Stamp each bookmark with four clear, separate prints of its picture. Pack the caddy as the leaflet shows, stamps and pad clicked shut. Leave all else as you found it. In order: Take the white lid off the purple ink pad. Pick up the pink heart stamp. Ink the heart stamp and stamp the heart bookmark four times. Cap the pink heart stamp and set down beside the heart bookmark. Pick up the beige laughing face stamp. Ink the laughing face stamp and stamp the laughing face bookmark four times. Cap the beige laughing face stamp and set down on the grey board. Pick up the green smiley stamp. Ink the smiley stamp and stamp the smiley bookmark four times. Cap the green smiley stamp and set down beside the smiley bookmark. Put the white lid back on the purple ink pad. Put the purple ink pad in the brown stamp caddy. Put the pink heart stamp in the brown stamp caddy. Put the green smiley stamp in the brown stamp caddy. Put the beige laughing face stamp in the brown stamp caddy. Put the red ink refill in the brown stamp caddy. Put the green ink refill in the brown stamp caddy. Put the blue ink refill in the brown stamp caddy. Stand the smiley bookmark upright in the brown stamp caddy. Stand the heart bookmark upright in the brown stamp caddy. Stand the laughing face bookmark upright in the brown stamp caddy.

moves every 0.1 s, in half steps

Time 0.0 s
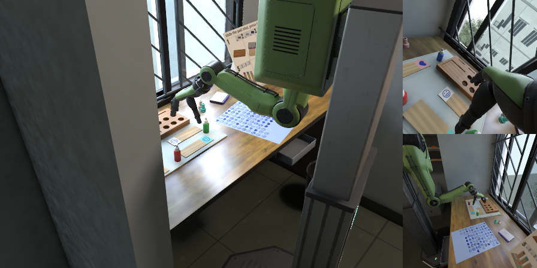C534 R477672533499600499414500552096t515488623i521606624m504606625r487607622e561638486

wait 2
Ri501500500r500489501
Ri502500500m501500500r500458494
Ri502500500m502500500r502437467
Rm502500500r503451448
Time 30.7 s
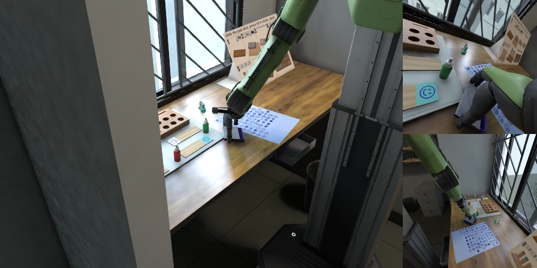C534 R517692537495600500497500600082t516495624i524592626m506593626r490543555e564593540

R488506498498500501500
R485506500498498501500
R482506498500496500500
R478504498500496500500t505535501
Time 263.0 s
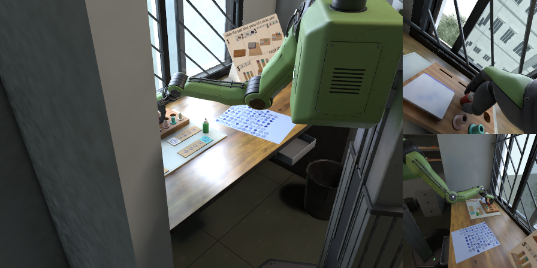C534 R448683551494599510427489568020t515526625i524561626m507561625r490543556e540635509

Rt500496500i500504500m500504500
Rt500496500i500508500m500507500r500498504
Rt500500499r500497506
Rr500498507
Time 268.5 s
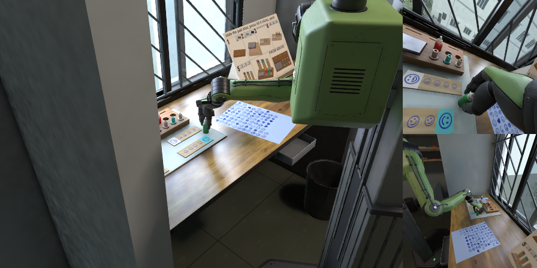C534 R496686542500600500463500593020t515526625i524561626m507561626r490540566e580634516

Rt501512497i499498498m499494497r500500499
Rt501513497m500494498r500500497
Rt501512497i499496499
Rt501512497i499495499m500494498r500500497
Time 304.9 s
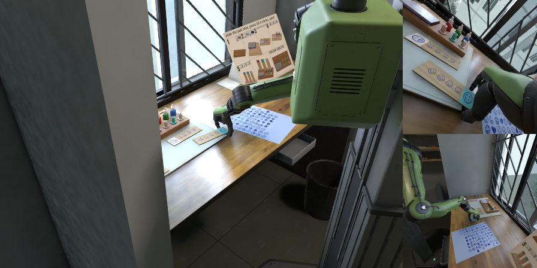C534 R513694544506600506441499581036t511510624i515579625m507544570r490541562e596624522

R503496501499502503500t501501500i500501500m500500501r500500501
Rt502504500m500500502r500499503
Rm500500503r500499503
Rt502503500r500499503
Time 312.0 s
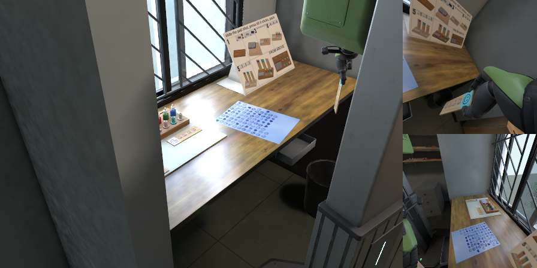C534 R622643553520598499517498599022t515521624i515571625m507544570r490541562e663581480

B500500443
B500500451
B500500460
R498498501 B500500470
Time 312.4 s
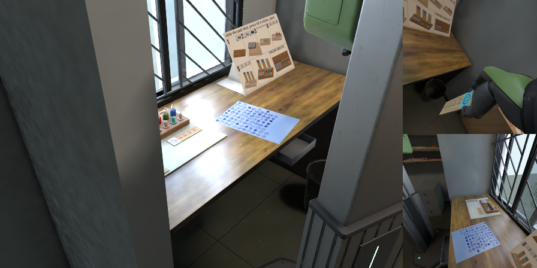C534 R642643544519598496532498595022t515521624i515571625m507544570r490541562e670581467

B500500481
R496500501 B500500491
R496500501 B506500500
B518500507
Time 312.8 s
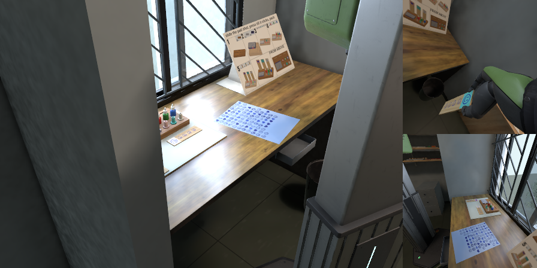C534 R644643544519598495534498594022t515521624i515571625m507544570r490541562e671581464

B534501514
B547501519
B557501521
B562501522
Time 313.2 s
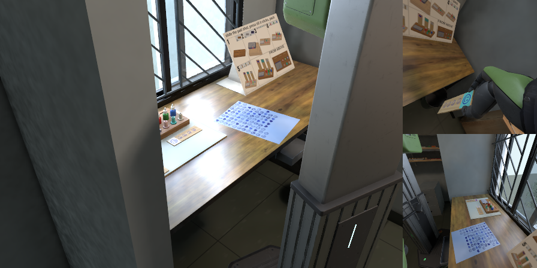C534 R628643566519598496529498596022t515521624i515571625m507544570r490541562e662581484

R498500501 B562501524
B557501522
B548501518
B535501514
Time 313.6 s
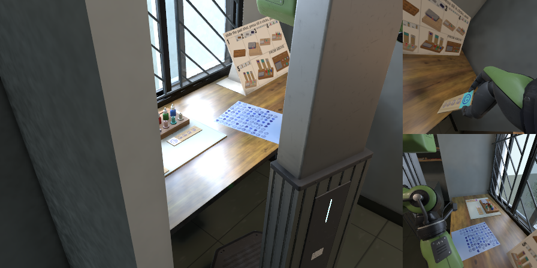C534 R610643589520598497523498597022t515521624i515571625m507544570r490541562e647581511

R502498495 B520500508
B506500503
B499500505
B497500512
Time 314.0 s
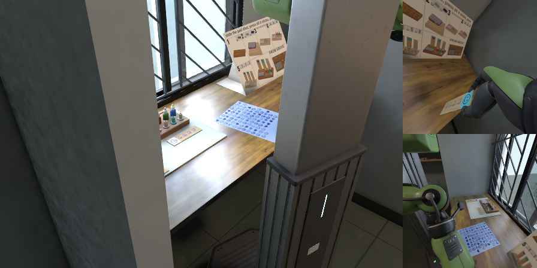C534 R607643591520598498522498598022t515521624i515571625m507544570r490541562e644582516

B497500521
B495500528
R495500504 B494500535
B493500541
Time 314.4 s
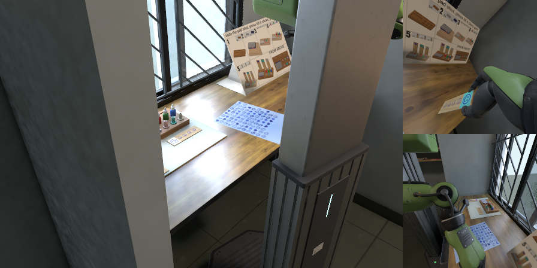C534 R597643594520598499514498599022t515521624i515571625m507544570r490541562e641581521

B493500547
B492500553
B491500559
B489500564
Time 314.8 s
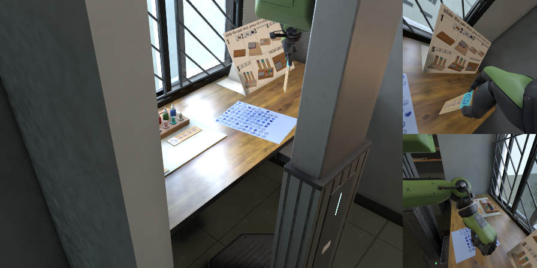C534 R578643596520598502498498600022t515521624i515571625m507544570r490541562e634582530

R498500501 B488500569
R499498498 B488499573
B488499577
B487499581
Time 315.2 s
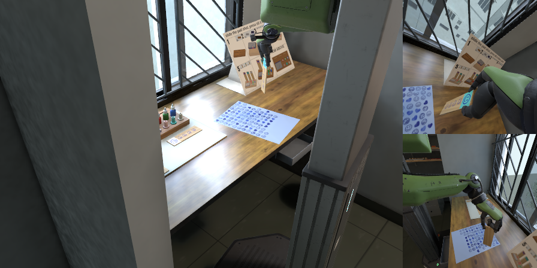C534 R554643593519598506478498597022t515521624i515571625m507544570r490541562e621582541

B486499584
B486499587
B486499589
R499500498 B486499590
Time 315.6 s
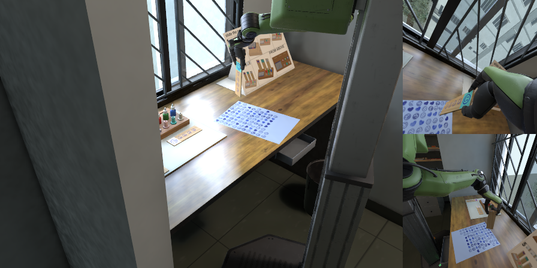C534 R526643584517598511454498589022t515521624i515571625m507544570r490541562e605582550

B485499591
B485499591
B485499591
B485499591
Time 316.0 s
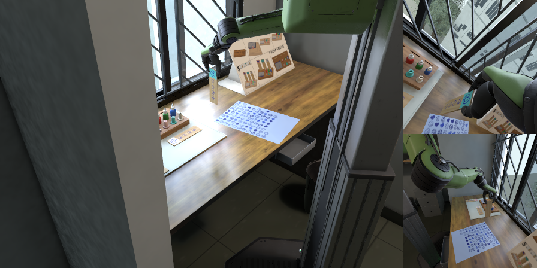C534 R503643570514598514436498577022t515521624i515571625m507544570r490541562e585582554

B486499589
B486499587
B487499584
B487499581
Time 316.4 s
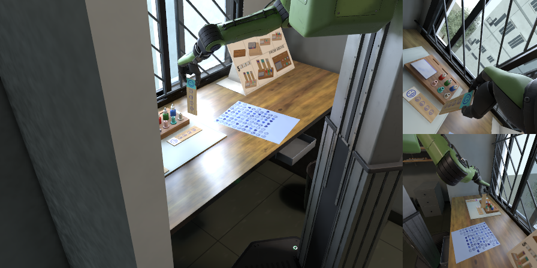C534 R480643546510598517417498556022t515521624i515571625m507544570r490541562e566582554

B487499578
B488499573
B489499569
B490499563
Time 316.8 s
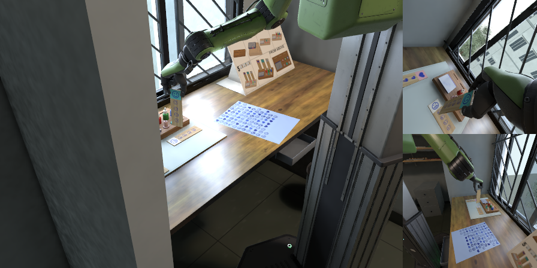C534 R468643525506598519407498538022t515521624i515571625m507544570r490541562e550582550

R500500500 B490499558
B491499552
B492499546
R501500502 B494500539
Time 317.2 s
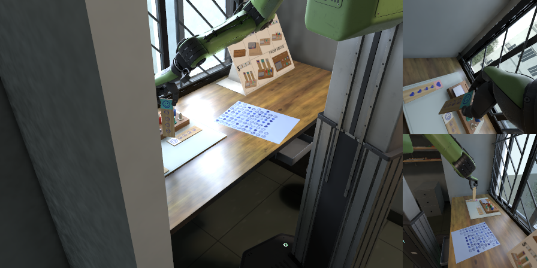C534 R462643509503598520403498524022t515521624i515571625m507544570r490541562e539582545

B495500533
B496500527
B496500520
B498500512
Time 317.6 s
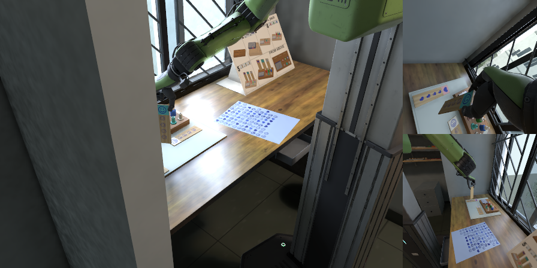C534 R460643501502598520401498517022t515521624i515571625m507544570r490541562e534582542

R503498501 B499500506
hold
hold
hold
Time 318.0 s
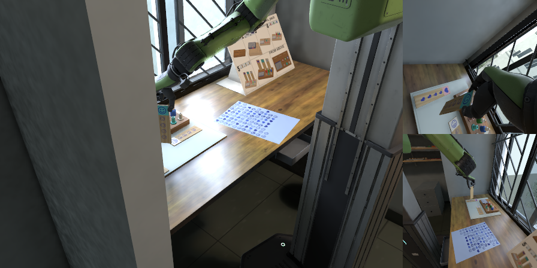C534 R460643501501598520401498516022t515521624i515571625m507544570r490541562e533581542

hold
hold
hold
hold
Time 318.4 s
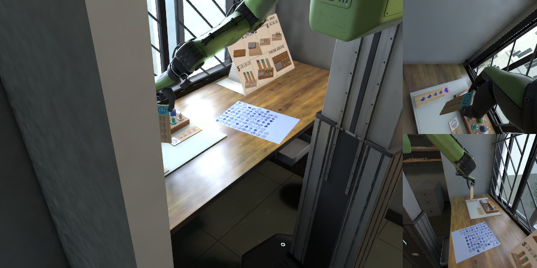C534 R460643501501598520401498516022t515521624i515571625m507544570r490541562e533581542

hold
hold
R497504525506494500500
R491508553515488500500
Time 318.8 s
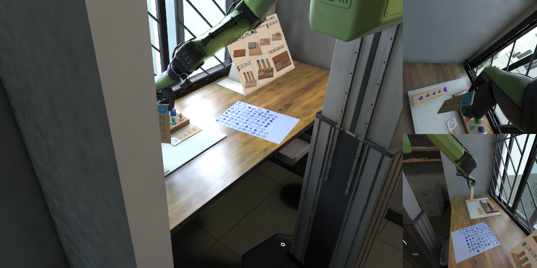C534 R460644504501597523401497514022t515521624i515571625m507544570r490541562e533580543

R486512574521482498500
R484512579521480498500
R479508582521478498500
R470502581522474500500
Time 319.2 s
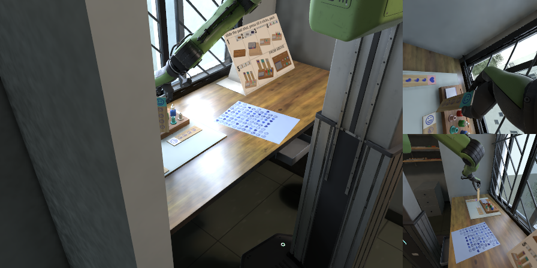C534 R456646521497593537400497499023t514520624i515572625m507544570r490541562e529569551

R461498576518472502500
R455494570513470501500
R447492562511468500500
R445490556507466502500
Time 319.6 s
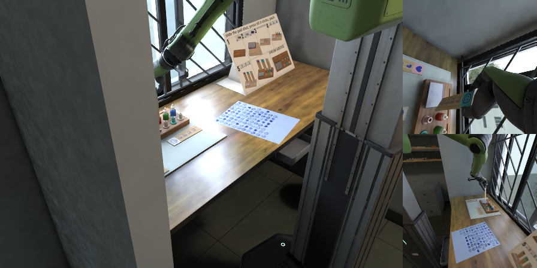C534 R447645534489589544402498479024t514520624i515572625m507544570r490541562e522556555

R448488547502466499500
R452488543499466498500
R462492539497468497500
R470494538494468496500
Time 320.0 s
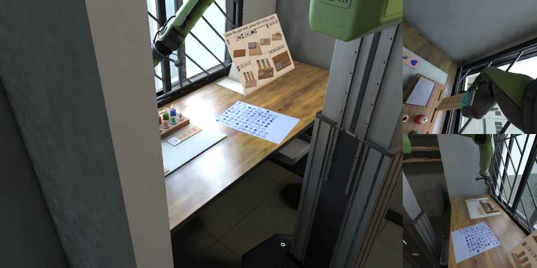C534 R436643544480590539411500454024t514519624i515572625m507544570r490541562e515547556

R481496538491468495500
R491496538491468493500
R504496537489470494500
R510494537487472494500
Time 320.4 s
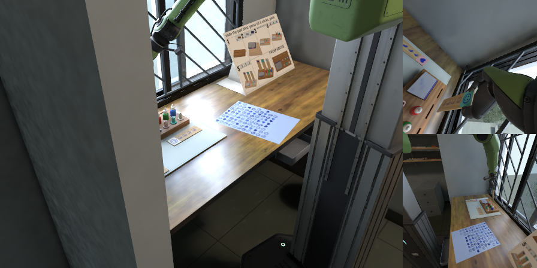C534 R435642551476593528423500436024t514519624i515572625m507544570r490541562e513544556

R514494529485478495500
R515494522484484498500
R516500517484488502500
R516508519486492508500
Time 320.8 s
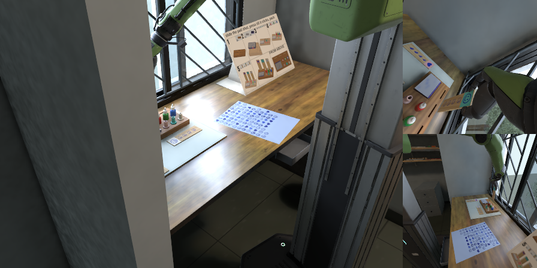C534 R438642556474595514431492428024t514519624i515572625m507544570r490541562e515546556

R517522517490496513500
R515534511496498517500
R511540506500500517500
R508536503502500516500
